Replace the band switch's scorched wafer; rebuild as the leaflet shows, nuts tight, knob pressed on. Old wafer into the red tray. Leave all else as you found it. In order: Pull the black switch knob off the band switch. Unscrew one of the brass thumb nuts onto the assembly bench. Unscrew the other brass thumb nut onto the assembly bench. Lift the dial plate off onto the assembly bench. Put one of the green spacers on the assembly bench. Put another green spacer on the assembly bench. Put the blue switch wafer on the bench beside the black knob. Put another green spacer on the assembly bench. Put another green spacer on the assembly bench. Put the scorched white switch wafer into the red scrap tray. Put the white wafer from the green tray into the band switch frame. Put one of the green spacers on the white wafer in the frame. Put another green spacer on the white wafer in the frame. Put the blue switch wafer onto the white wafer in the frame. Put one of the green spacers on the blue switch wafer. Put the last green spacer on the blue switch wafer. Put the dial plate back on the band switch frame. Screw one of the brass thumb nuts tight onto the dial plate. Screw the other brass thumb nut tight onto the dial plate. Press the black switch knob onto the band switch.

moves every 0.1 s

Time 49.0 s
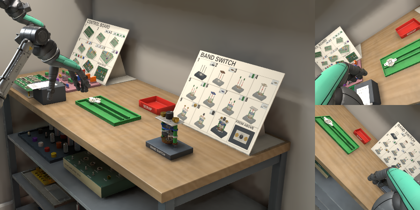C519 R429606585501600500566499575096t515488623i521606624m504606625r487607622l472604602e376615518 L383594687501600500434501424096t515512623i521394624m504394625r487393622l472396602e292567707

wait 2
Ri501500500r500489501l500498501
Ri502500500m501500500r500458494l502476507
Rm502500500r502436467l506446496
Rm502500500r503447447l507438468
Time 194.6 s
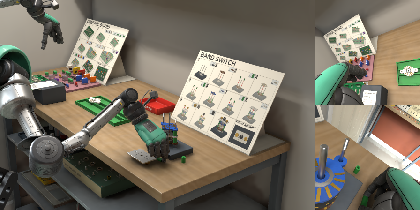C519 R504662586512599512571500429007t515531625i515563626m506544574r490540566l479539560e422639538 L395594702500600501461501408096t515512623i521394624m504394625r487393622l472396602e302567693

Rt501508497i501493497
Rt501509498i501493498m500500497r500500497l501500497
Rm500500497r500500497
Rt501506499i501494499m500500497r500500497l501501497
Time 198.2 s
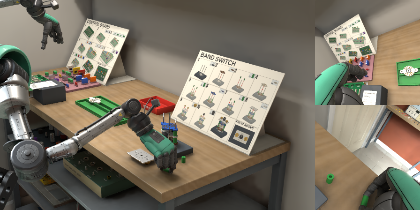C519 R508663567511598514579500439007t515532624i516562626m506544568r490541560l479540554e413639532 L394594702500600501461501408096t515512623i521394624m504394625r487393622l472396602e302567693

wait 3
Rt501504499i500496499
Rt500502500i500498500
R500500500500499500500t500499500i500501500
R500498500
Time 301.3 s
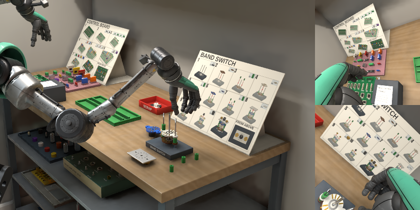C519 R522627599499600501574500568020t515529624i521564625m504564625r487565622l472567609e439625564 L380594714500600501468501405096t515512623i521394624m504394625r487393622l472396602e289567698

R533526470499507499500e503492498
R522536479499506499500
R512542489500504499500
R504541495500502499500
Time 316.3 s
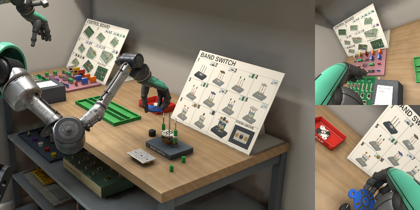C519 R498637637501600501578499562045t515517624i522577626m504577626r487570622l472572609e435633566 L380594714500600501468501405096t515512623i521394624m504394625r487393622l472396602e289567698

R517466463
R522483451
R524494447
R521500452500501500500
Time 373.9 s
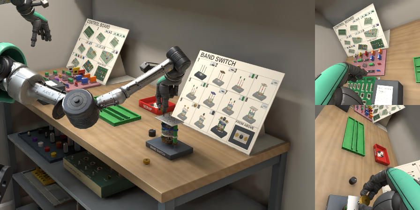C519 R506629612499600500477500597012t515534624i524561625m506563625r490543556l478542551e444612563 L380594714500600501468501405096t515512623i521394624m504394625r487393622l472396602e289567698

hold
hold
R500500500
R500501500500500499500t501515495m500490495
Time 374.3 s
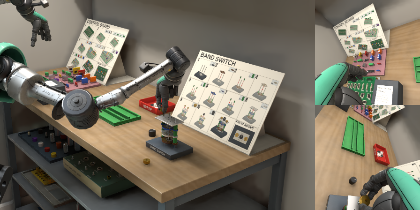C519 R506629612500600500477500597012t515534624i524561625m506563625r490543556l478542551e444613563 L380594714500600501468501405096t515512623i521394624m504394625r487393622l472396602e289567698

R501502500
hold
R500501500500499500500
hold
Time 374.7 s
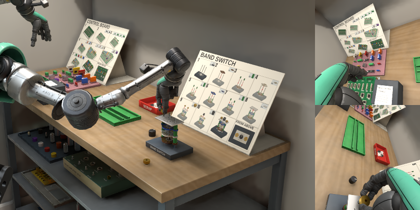C519 R507630612500600500477500597012t515534624i524561625m506562624r490543556l478542551e444613563 L380594714500600501468501405096t515512623i521394624m504394625r487393622l472396602e289567698

R500501500
hold
R500501500
hold
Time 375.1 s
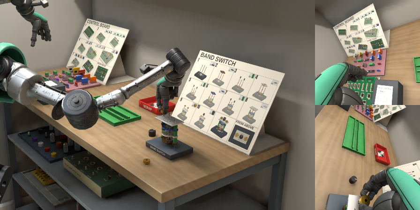C519 R507630612500600500476500597012t515534624i524561625m506562624r490543556l478542551e444613563 L380594714500600501468501405096t515512623i521394624m504394625r487393622l472396602e289567698

R500501500
R500501500
hold
R499501499
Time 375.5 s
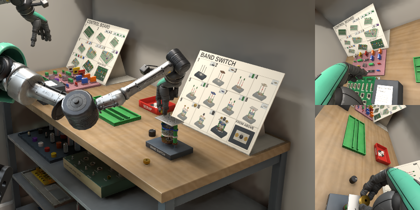C519 R507631612500600500476500597012t515534624i524561625m506562624r490543556l478542551e444613563 L380594714500600501468501405096t515512623i521394624m504394625r487393622l472396602e289567698

R500502499
R500502500
R500502500
R500499500
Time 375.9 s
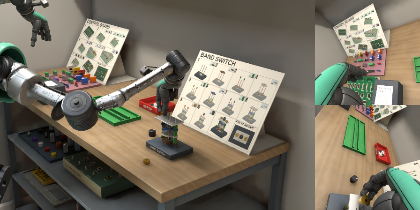C519 R507632612500600500476500597012t515534624i524561625m506562624r490543556l478542551e444614563 L380594714500600501468501405096t515512623i521394624m504394625r487393622l472396602e289567698

hold
hold
hold
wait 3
R499500500
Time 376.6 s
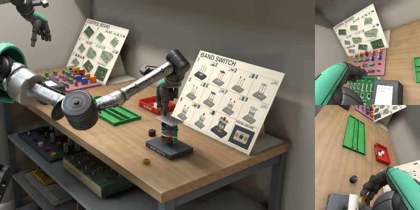C519 R507631612500600500476500597012t515534624i524561625m506562624r490543556l478542551e444613563 L380594714500600501468501405096t515512623i521394624m504394625r487393622l472396602e289567698

hold
R499501500
hold
R500501499
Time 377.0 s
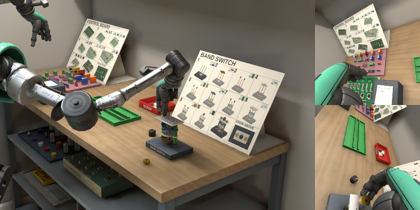C519 R506632612500600500476500597012t515534624i524560625m506562624r490543556l478542551e443614563 L380594714500600501468501405096t515512623i521394624m504394625r487393622l472396602e289567698

hold
R500501500
R499501500
hold
R500501499
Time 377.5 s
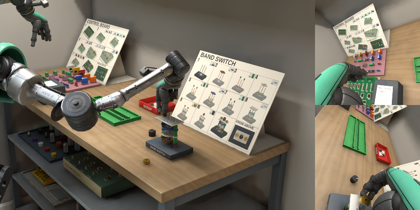C519 R506632612500600500476500597012t515534624i524560625m506562624r490543556l478542551e443614563 L380594714500600501468501405096t515512623i521394624m504394625r487393622l472396602e289567698

R500499500
hold
hold
Rt500516495i498492497m500491497
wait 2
R499500500499525501500
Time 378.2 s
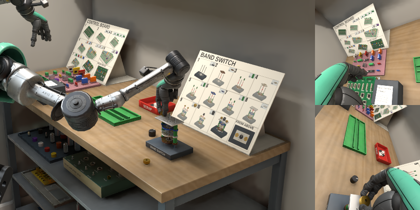C519 R506632612500600500479500598013t515533624i524560625m506562625r490543556l478542551e443614563 L380594714500600501468501405096t515512623i521394624m504394625r487393622l472396602e289567698

R498500501499549501500
R498499501500560500500t501515495i498494498m500492497
R498499501500560499500t503514495
R499500501500561499500t504514496e480513484
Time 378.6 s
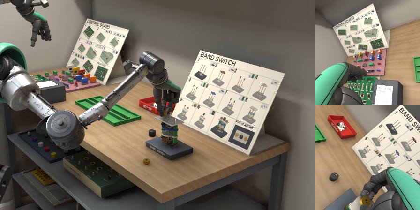C519 R506632613500600499551501586013t512534624i523560625m506562625r490543556l478542551e434626555 L380594714500600501468501405096t515512623i521394624m504394625r487393622l472396602e289567698

R499500502500561500500t504513496
R499500502500561500500t504514496i499494498
R499500502500556500500
R499499501500536500500
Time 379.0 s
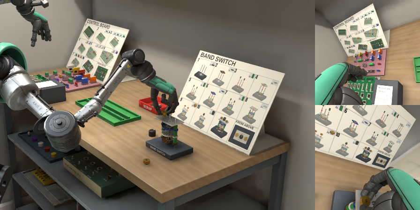C519 R506632613500600500599500511013t513534624i523560625m506563625r490543556l478542551e432626553 L380594714500600501468501405096t515512623i521394624m504394625r487393622l472396602e289567698

R499499501499515500500
hold
Rt504513496m500491496
Rt503509497i499496499m500493497
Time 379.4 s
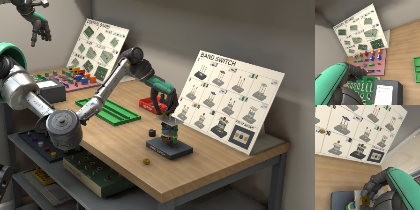C519 R506632613500600500600500505013t513534624i523560625m506563625r490543556l478542551e433625554 L380594714500600501468501405096t515512623i521394624m504394625r487393622l472396602e289567698

R500500500500497501500t501503499i500498499m500498499
R500500500500492501500t500499500i500501500m500501500
R500501499500473501500t500499500m500501500e493504494
R499501499500453501500t500499500i500502500m500502500
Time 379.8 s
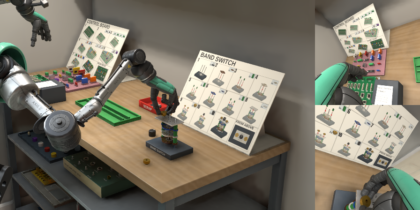C519 R506632613499600499595501531016t514532624i524562625m506564625r490543556l478542551e432625553 L380594714500600501468501405096t515512623i521394624m504394625r487393622l472396602e289567698

R499500498500443500500t500498500i500503500m500502500
R500499498501441500500t499496500i500504500m500504500
R501499499501440500500
R501500499501440501500t502503500i500499501m500497500r500497511l501497509
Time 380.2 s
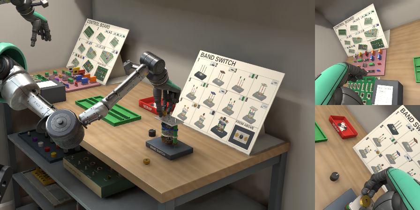C519 R506632613499600499540501592024t513528624i524566625m506568625r490543556l478542551e434625555 L380594714500600501468501405096t515512623i521394624m504394625r487393622l472396602e289567698

R501500499501441500500i500497500
R501500499501445500500i500496500m500495500r500498509
R501499500501466500500t501501500i500499500m500499500
R500499500500493500500t500507498i500497499m500497498r500500499l500500499
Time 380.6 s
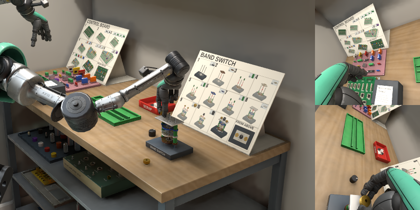C519 R506632613499600500479500598017t516531625i524563625m506564625r490540566l479539560e443615563 L380594714500600501468501405096t515512623i521394624m504394625r487393622l472396602e289567698

R499499500499524499500t501514495i499494498m500495497r500500497l500500497e487513486
R499499500499547499500t501515495m500494497l501500497
R499499500500558499500t502515495i499494498m500494498r500500497
R499499501500559499500t502515495i499493498m500493498r500500497l501501498
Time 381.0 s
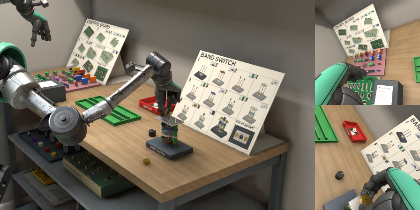C519 R506633612500600499533501594013t515534624i524561625m506563624r490540563l479539557e436623556 L380594714500600501468501405096t515512623i521394624m504394625r487393622l472396602e289567698

R499499502500559500500l500500498
R499499502500559500500t502516495i498492498m500492497r500500497l500500498
R500499502500560500500r500500497l500500498e500495496
R500499501500556499500t502512496i499495498m500494498r500500498
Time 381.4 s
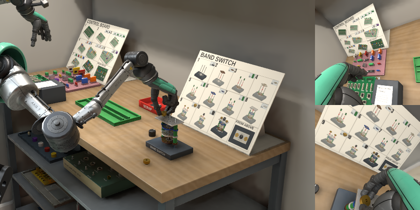C519 R506632613499600500596501527013t514534624i523561625m506562625r490540559l479540554e431626552 L380594714500600501468501405096t515512623i521394624m504394625r487393622l472396602e289567698

R500499501500534499500t501504499i500498499m500498499r500500501l500500501
R500499501500507500500t500499500i500501500m500501500
R500499500500476501500m500501500
R499499499500453501500t501499500i500502500m500502500
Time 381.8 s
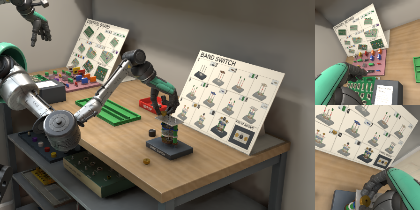C519 R506632613500600500598500522016t514532624i524562625m506564625r490540561l479540555e432625553 L380594714500600501468501405096t515512623i521394624m504394625r487393622l472396602e289567698

R499499499500443501500t500498500i500503500m500502500
R500500498500441500500t500497500i500503500m500503500
R501500499501440500500e514487508
R501501499501440500500t500503500i500499500m500497500r500500505l500499505
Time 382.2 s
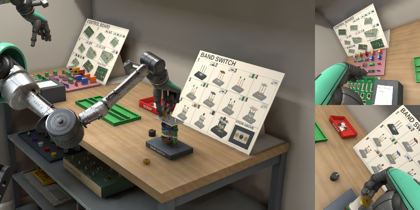C519 R506632613499600499540501592022t515529624i524565625m506567625r490540561l479540555e434624554 L380594714500600501468501405096t515512623i521394624m504394625r487393622l472396602e289567698

R501500499501441500500i500496500
R501499499501445500500m500495500
R500499499501466500500t500501500i500501500m501500500
R500499500500493500500t501507498i499499499m500498499r500501499l501501499
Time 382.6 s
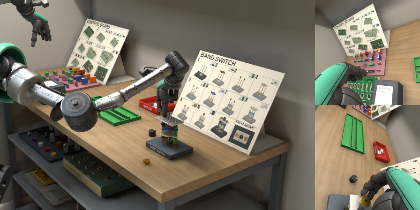C519 R506632613499600500480500598017t515531624i524563625m506564625r490540566l478539560e443614562 L380594714500600501468501405096t515512623i521394624m504394625r487393622l472396602e289567698

R499500500499524500500t501514495i499496498m500495497r500500497l501500497
R499499500499547500500t501518494i499493498m499492497e477525478
R498499500500558499500r500500497l501500497
R498499501500559499500i499493498r500500497l501500497
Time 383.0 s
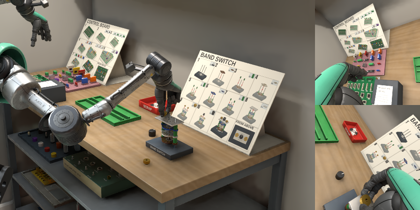C519 R506633612499600499543501590013t514534624i524562625m506563625r490540562l479539557e436622555 L380594714500600501468501405096t515512623i521394624m504394625r487393622l472396602e289567698

R499499502500559499500t503515495m500492497r500500497
R500499502500560500500i499492498r500500497l500500498
R500499502500560500500t504516495i499493498r500500497l500500498
R500499502499555499500e509488503
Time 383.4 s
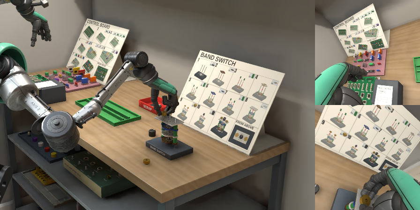C519 R506632613499600500596501527013t514534624i524561625m506562625r491540559l479539554e431625552 L380594714500600501468501405096t515512623i521394624m504394625r487393622l472396602e289567698

R500499501499536499500r499501498l500501498
hold
hold
Rr500501499l500501499
Rt502512496i499495498m500494498
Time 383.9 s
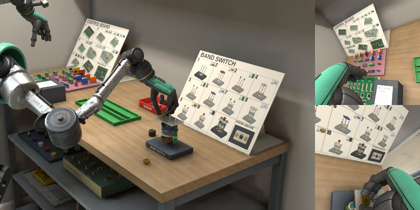C519 R506632613500600500600500506013t515534624i524561625m506562625r490541557l479540552e433623552 L380594714500600501468501405096t515512623i521394624m504394625r487393622l472396602e289567698

R500499501500498500500t501504499i500498500m500498500
R501498501500493500500t500499500i500501500m500501500r500499501l500499501
R500499501500474501500t500499500m500501500
R500499501500454501500t500499500i500502500m500502500
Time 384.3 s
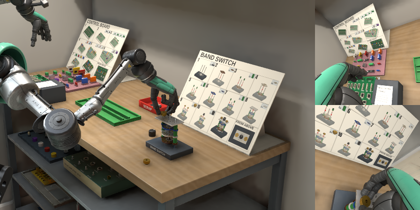C519 R506632613499600499595501531017t515532624i524562625m506564625r490540558l478540552e432624552 L380594714500600501468501405096t515512623i521394624m504394625r487393622l472396602e289567698

R500499499501443500500t500499500i500503500m500502500
R500500498501441500500t500497499i500503500m500503499
R501500498501440500500t499498499i500501500m500501499
R501500499501440500500t499500500i500499501m501497500r500500508l501499507
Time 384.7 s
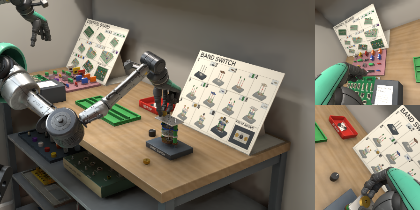C519 R506632613499600499540501592022t515529624i524565625m506566624r490540558l478540553e434624554 L380594714500600501468501405096t515512623i521394624m504394625r487393622l472396602e289567698

R501500499501440500500t500499501i500497501m501497501e525473519
R501500499501445500500t500498501i500496501m500497501
R500499499501466500500t501502500i500499500m499500500
R500499500500493500500t501509498i499496499m500497499r500500499l500501499
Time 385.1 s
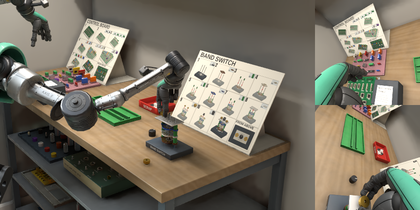C519 R506632613499600500479500598019t515529624i524562626m506563625r490540566l479539560e443613562 L380594714500600501468501405096t515512623i521394624m504394625r487393622l472396602e289567698

R499500499499524500500t500505500i500499500m500497500r500500501l500501500
R499500500499547499500t500506499i499495499m500497499r500500499
R498499500500558499500t502512497i499492498m500495498r500501498l500500498e472527475
R499499501500559499500t503516494i498490496m500492496r500500497
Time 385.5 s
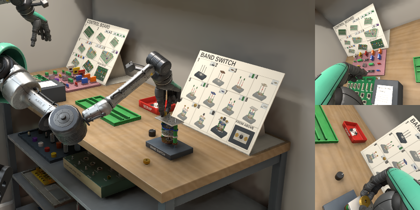C519 R506632613499600499543501590014t514532624i524560626m506562625r490540564l478540558e436622555 L380594714500600501468501405096t515512623i521394624m504394625r487393622l472396602e289567698

R499499501500559500500t504514495i499492497m500493497r500500497l501500497
R499499501500560500500t504514495i498491497m500492497r500500497l501501498
R499499502500560499500t504516495i498490497m499491497r500500497l501501498
R499499502499555499500t503513497i499492498m500493498e508490503
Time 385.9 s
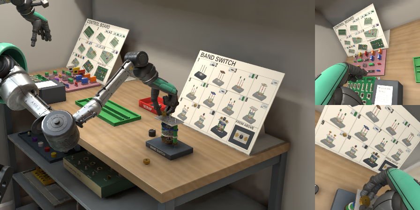C519 R506632613500600500596500527013t514533624i524559625m506561625r490540561l479540555e431625551 L380594714500600501468501405096t515512623i521394624m504394625r487393622l472396602e289567698

R500499501499534500500t501504499i500497499m500498499r500500501l500499500
R500499501499507500500t500499500i500501500m500501500l500499501
R499500501500476501500t500499500i500502500m500502500
R499500500500453501500t501499500i500503500m500502500l500500501e492506495
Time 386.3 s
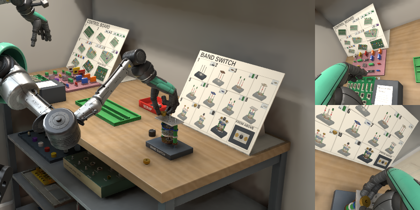C519 R506632613499600500595501531016t513531624i524561625m506564625r490540562l479539556e432623552 L380594714500600501468501405096t515512623i521394624m504394625r487393622l472396602e289567698

R499499499500443500500t501498500i500503500m500502500
R500499498501441500500t500496500i500504500m500503499
R500500498501441500500
R501500499501440500500t501503500i499497500m500497500r500500504l500500503
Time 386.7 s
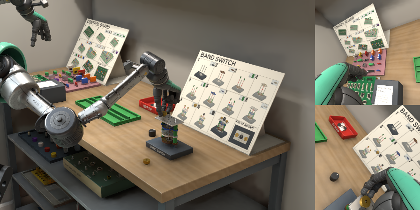C519 R506632613500600499540501592023t514527624i524565625m506566625r490540562l479540556e433623553 L380594714500600501468501405096t515512623i521394624m504394625r487393622l472396602e289567698

R501500499501440500500i499498500m500498500
R501499499501445500500t502510498i499495499m500496499r500500501l500500501
R501499500500466500500t501500500i500498500m500498500r500500501l500500501
R500499500500493500500t500503499i500497499
